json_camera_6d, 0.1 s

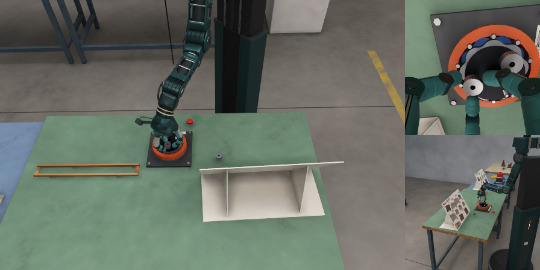R -133 34 1250, 3 64 77, 58 -64 51, 31, tips 0 -24 152, 20 12 152, -20 12 152. Base. Camera 1859, -4 -64 -77
{"arm": {"position": [-0.133, 0.034, 1.250], "rotation": [-0.814, -0.431, 0.390, 0.581, -0.637, 0.507], "gripper": 0.031, "thumb": [0.000, -0.024, 0.152], "index": [0.020, 0.012, 0.152], "middle": [-0.020, 0.012, 0.152]}, "base": [0.000, 0.000, 0.000]}

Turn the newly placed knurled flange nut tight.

{"arm": {"position": [-0.133, 0.035, 1.250], "rotation": [-0.825, -0.419, 0.380, 0.565, -0.648, 0.511], "gripper": 0.030, "thumb": [0.000, -0.023, 0.152], "index": [0.020, 0.011, 0.152], "middle": [-0.020, 0.012, 0.152]}, "base": [0.000, 0.000, 0.000]}
